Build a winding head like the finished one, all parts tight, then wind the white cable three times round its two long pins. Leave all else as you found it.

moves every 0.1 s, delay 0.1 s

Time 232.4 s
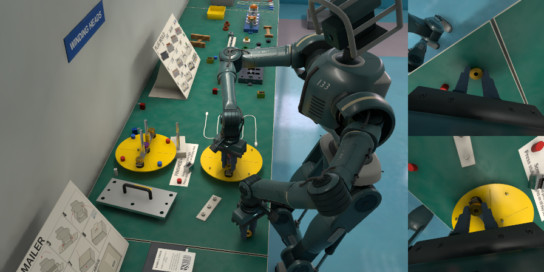C537 R519769548499600500413499549025e522697620 L533783485500600500422500438026e574690434

L496451500500487500500
L493449499500476500500
L490459498500462500500
L488475498500452499500
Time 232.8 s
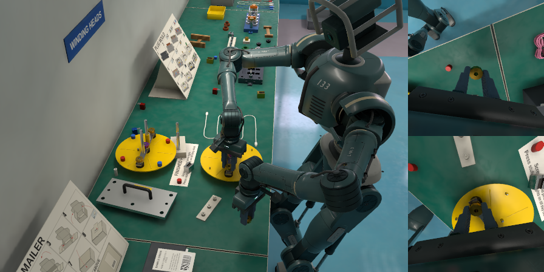C537 R519769548499600500413499549025e522697620 L530764484499600500446500416026e579684432

L487489497500449499500e496495502
L486495497500448500500e493496504
L486498498500448500500e494498503
R499500500499500500500 L487500498500448500500e491499505
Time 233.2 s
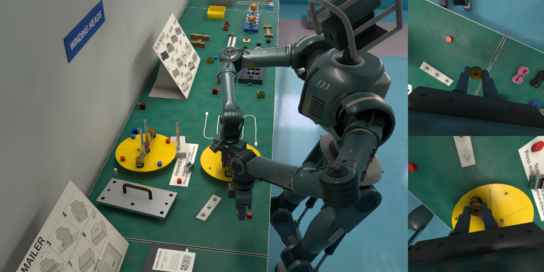C537 R519769548499600500413499549025e522697620 L525761483500600501518501402026e576682433

L487500498500448500500
L486499498500447501500
L486499497500447501500
L486499497500447500500e492500505
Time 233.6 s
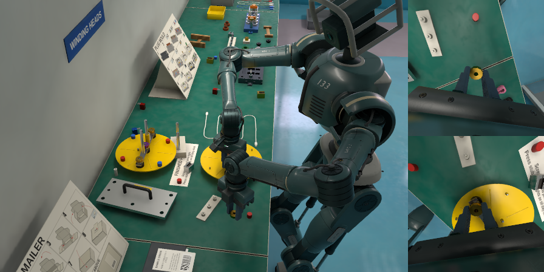C537 R519769548500600500413500549025e522697621 L519760483499600501581501441026e573683435

L487499498500448500500e491497506
L486499498500448500500e491497506
L488500498500451500500
L489500498500456500500
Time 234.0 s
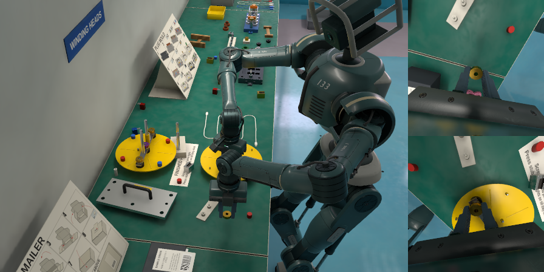C537 R519769548500600500413500549025e522697621 L514760482500600500600500501026e571682436

L493500498500472500500
hold
hold
L500499500500500500500
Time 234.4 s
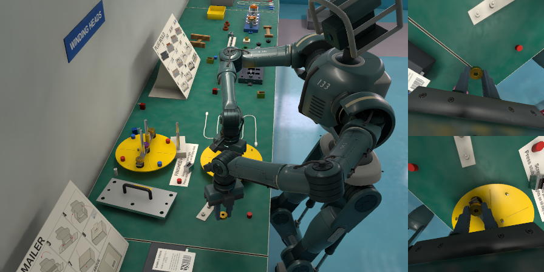C537 R519769548500600500413500549025e522697621 L512760481500600500594500534026e569682438

hold
R499502499 L500500500
R499504499500504500500
R499504499500523500500
R499502500500544501500 L500500500
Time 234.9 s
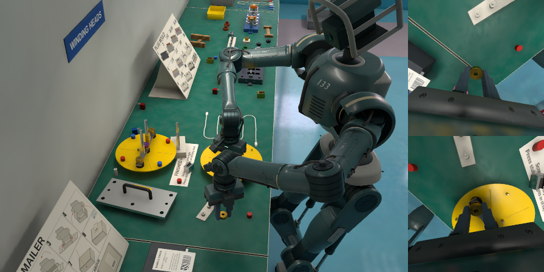C537 R519769548500600500415500553025e522697621 L512760481500600500594500534026e569682438

R499502500500556501500
R499502500500559500500
R499502500500560500500
R499502500500559500500
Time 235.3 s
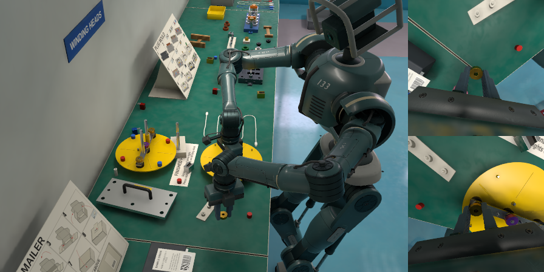C537 R519770548500600500478500598025e522700621 L512760481500600500594500534026e569682438

R499502500500559500500
R499502500500559500500
R499501500500559500500
R500501500500560500500
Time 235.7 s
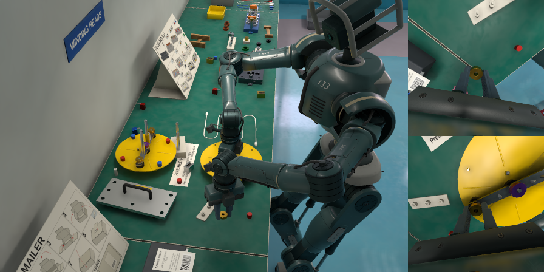C537 R519770549499600500557501582025e523702622 L512760481500600500594500534026e569682438

R500501499500560500500
R500501499500560500500
R500501499500559500500
R500501499500560499500
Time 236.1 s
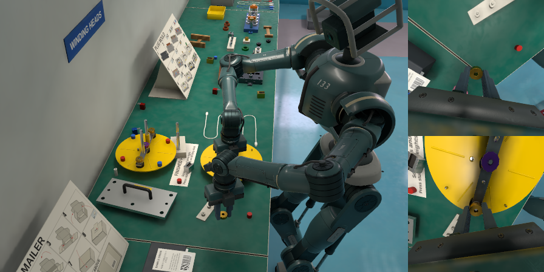C537 R519770549499600500598501522025e523705623 L512760481500600500594500534026e569682438

R500501499500559499500
R500501499500559499500
R500501498500560500500
R500501498500559500500
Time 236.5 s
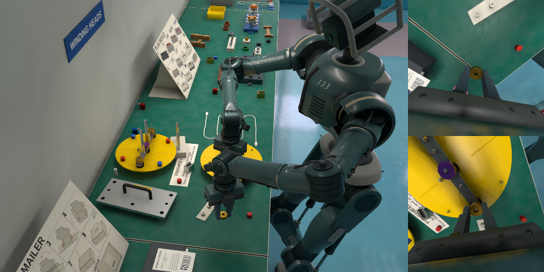C537 R519770549499600500581501441025e524709623 L512760481500600500594500534026e569682438

R500501498500560499500
R500501498500560500500
R499501498500560500500
R499501498499559500500
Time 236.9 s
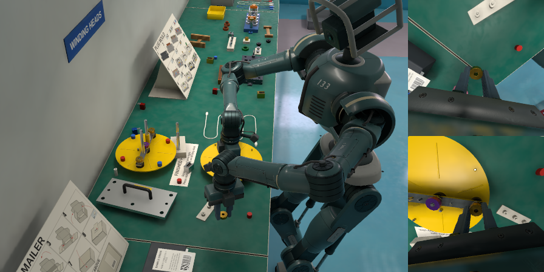C537 R519770548499600500510501400025e525713622 L512760481500600500594500534026e569682438

R499501498499559500500
R499500498500559500500
R499500498500559500500
R499500498499556500510
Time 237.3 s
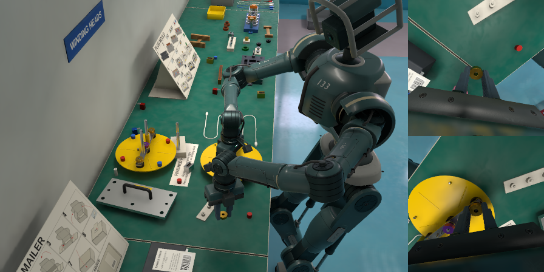C537 R519770548500600500425500434025e528719622 L512760481500600500594500534026e569682438

R499500498499536500500
hold
hold
R500501500500500500500
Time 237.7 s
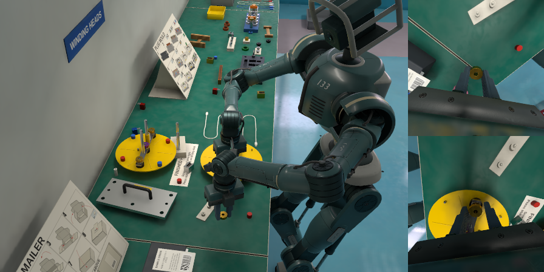C537 R519770548500600499404499471035e529721622 L512760481500600500594500534026e569682437

hold
hold
hold
R501500501500476500500
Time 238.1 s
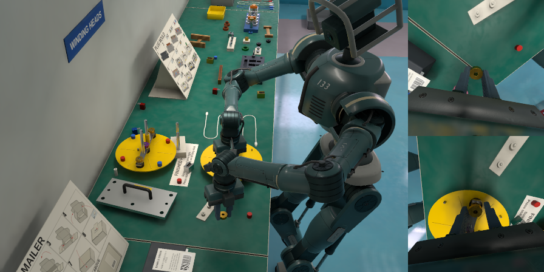C537 R519770548500600499404499471035e529721622 L512760481500600500594500534026e569682438

R501500501500451500500
R500499501500439501500
R500500501500439501500
R500500501500438500500
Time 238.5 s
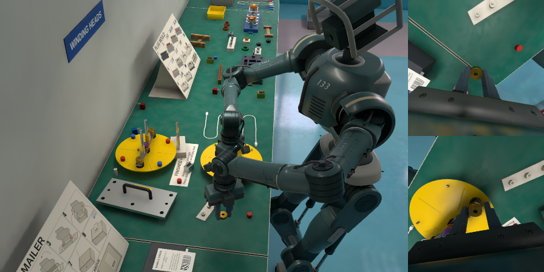C537 R519770548499600500452499412035e527716622 L512760481500600500594500534026e569682438

R500500501500439500500
R500500501500439500500
R500500500500439501500
R499500500500439500500
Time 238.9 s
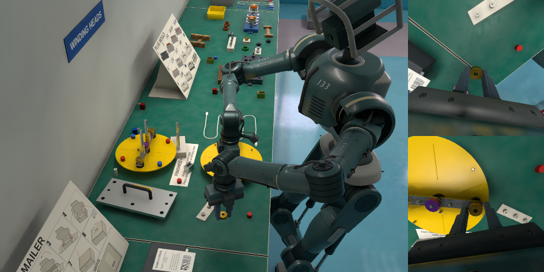C537 R519770548499600500537500407035e525712623 L512760481500600500594500534026e569682438

R500500500500439500500
R499500500500440500500
R500500500500439500500
R500500500500439500500
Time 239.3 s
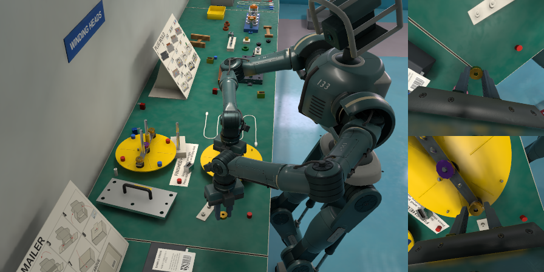C537 R519770548499600500595501470035e524707622 L512760481500600500594500534026e569682438

R500500500499439500500
R500500500499438500500
R499500501500438500500
R500500500500438500500
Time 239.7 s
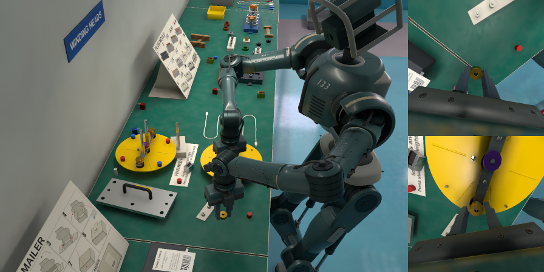C537 R519770548499600500589501545035e523705622 L512760481500600500594500534026e569682438

R500500500500439500500
R500500500500439500500
R500501500500440500500
R500500500500439500500
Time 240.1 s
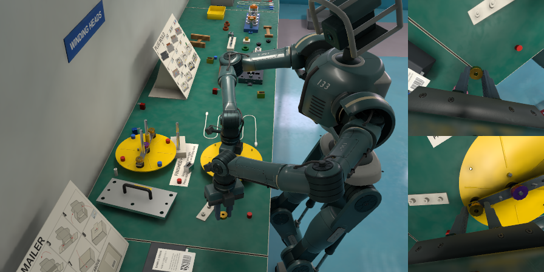C537 R519770548500600500512500599035e522701622 L512760481500600500594500534026e569682438

R500500500500439500500
R500500500500438500500
R500500500500442500465e499492499
R500500500500463500500
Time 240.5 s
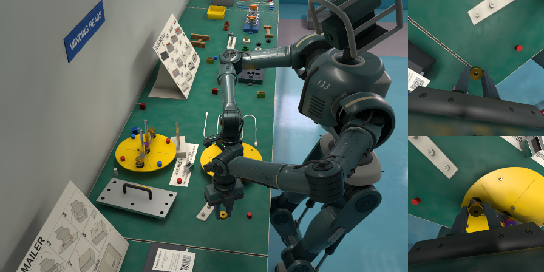C537 R519770548499600500432500574032e522698621 L512760481500600500594500534026e569682438

R500500500500485500500
hold
R500500500500504500500
R500500500500525500500
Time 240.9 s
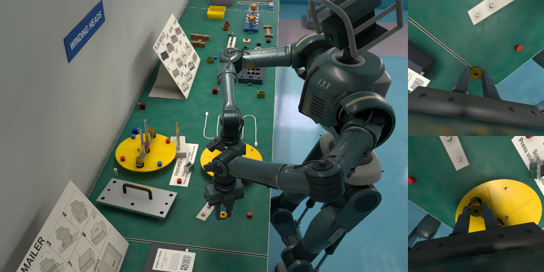C537 R519770548500600500423500564027e522698621 L512760481500600500594500534026e569682438

R500500500500547500500
R500500500500559500500
R500500500500561500500
R500500500500561500500
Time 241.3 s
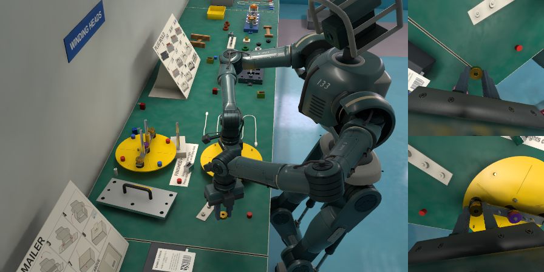C537 R519770548499600500490500599027e522700621 L512760481500600500594500534026e569682438

R500500499500561500500
R500500499500562500500
R500500499500561500500
R500500499500561500500
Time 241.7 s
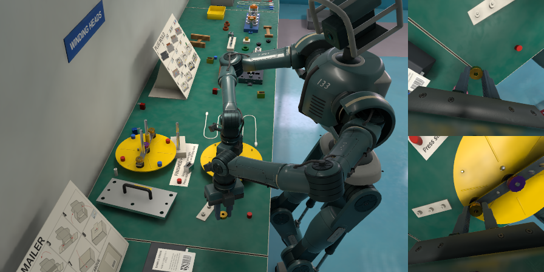C537 R519770549499600500570501571027e523703622 L512760481500600500594500534026e569682438

R500500498500561500500
R500500498500561500500
R500500498500562500500
R499500498499562500500
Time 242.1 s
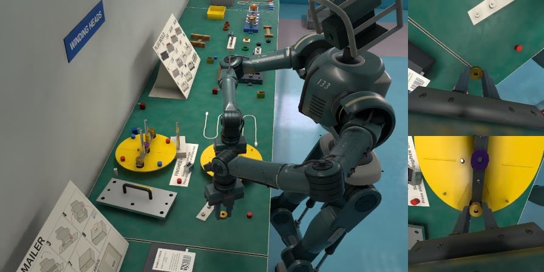C537 R519770549499600501600501491027e524707622 L512760481500600500594500534026e569682438

R499500498499562500500
R499500498499562500500
R499500498499561500500
R499500498499561500500e501506499
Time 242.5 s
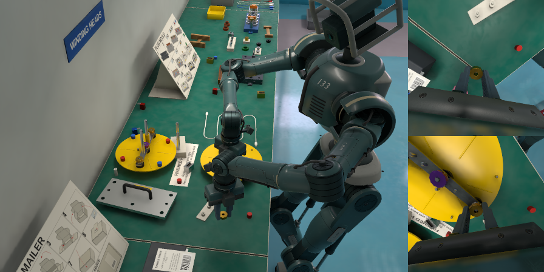C537 R519770549499600500565501424027e525710623 L512760481500600500594500534026e569682438

R498499498499561500500
R498499498499562500500
R498499498500561500500
R498499499500561500500
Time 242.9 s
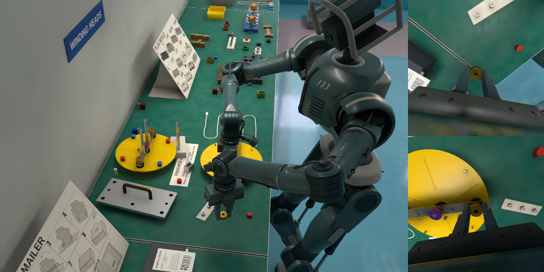C537 R519770548500600500483500402027e525713623 L512760481500600500594500534026e569683437

R498499499499561500500
R498499499500561500500
R498499499500558500510
R499499499500538500508
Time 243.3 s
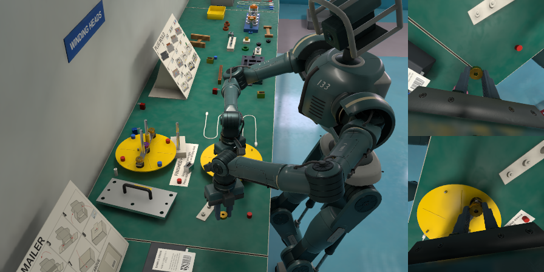C537 R519770548500600500409499459032e528719622 L512760481500600500594500534026e569682437

R500500500
R500500500500502500500
hold
hold
R500500500500475500500
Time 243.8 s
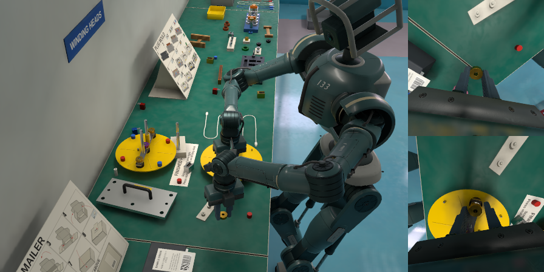C537 R519770548500600500404499471035e528720622 L512760481500600500594500534026e569683437

R500500500500451500500
R500500501500439500500
R500500500500439501500
R500501500500438501500
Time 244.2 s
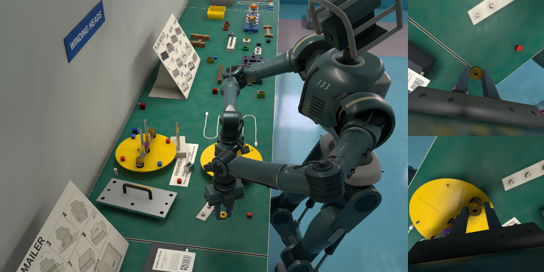C537 R519770548499600500452500412035e526716622 L512760481500600500594500534026e569683438

R500500500500438500500
R500500500500438500500
R500500501500438500500
R500500500500439500500
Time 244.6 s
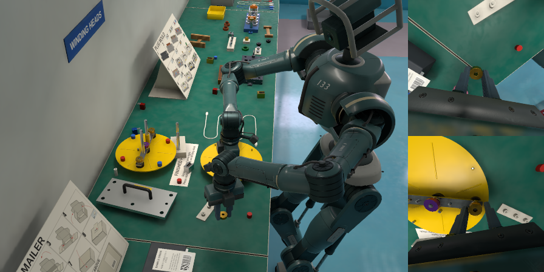C537 R519770548499600500537500407035e525711622 L512760481500600500594500534026e569683438

R500500500500439500500
R500500500500439500500
R500500500499439500500
R500500500499439500500
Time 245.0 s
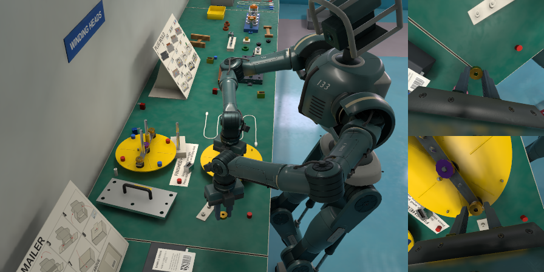C537 R518770548499600500595501470035e524707622 L512760481500600500594500534026e569682438

R500500500500439500500
R500500500500439500500
R500500500500439500500
R500500501500438500500
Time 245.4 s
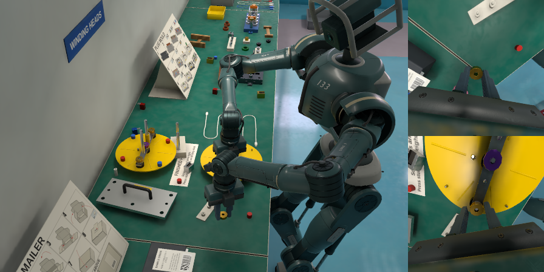C537 R519771548500600500584500554035e523704622 L512760481500600500594500534026e569683438

R500500500500439500500
R500501500500439500500
R500500500500440500500
R500500500500439500500
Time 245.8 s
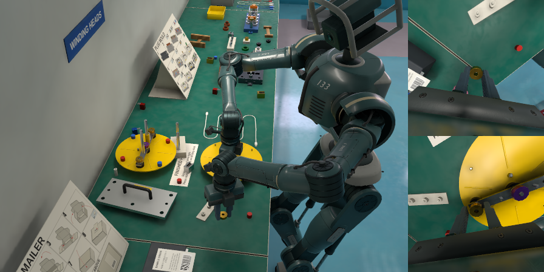C537 R519771548500600500522500598035e522702621 L512760481500600500594500534026e569683438

R500500500500439500500
R500500500500439500500
R500500500500442500465e499492500
R500500500500462500500
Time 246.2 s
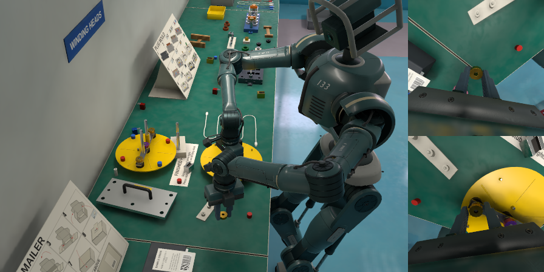C537 R519771548500600500440500580034e522699621 L512760481500600500594500534026e569683438

R500500500500485500500
hold
R500500500500504500500
R500500500500525500500
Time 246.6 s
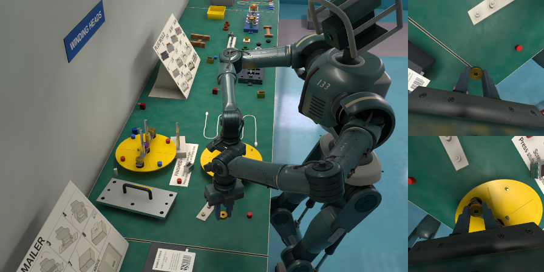C537 R519771548500600500423500564026e522698621 L512760481500600500594500534026e569682438

R500500500500547500500
R500500500500559500500
R500500500500561500500
R500500500500561500500
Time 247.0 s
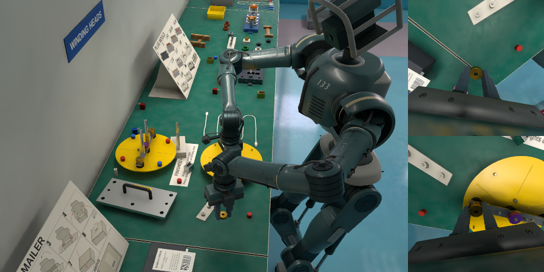C537 R519771548499600500490500599026e522700621 L512760481500600500594500534026e569682438

R500500499500562500500
R500500499500561500500
R500499499500561500500
R500499499500561500500
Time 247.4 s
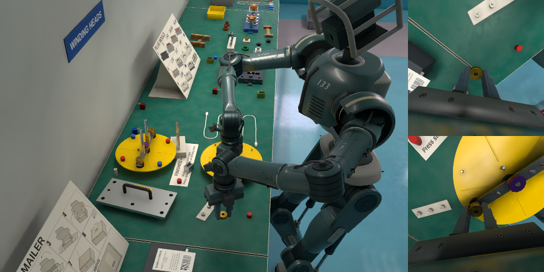C537 R519771549499600500570500571026e523703622 L512760481500600500594500534026e569682438

R500499498500561500500
R500499498499562500500
R500499498499562500500
R499499498499562500500
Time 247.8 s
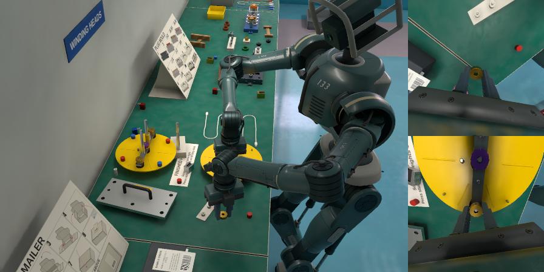C537 R519771549499600500600501491026e524707622 L512760481500600500594500534026e569682438

R499499498499561500500
R499499499500561500500
R499499499500561500500
R499499499500562500500
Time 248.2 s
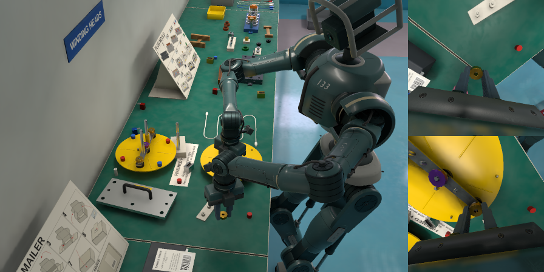C537 R519771548499600500556500417025e525711623 L512760481500600500594500534026e569682438

R499499499500561500500
R499499499500561500500
R499499499500561500500
R499499499500562500500
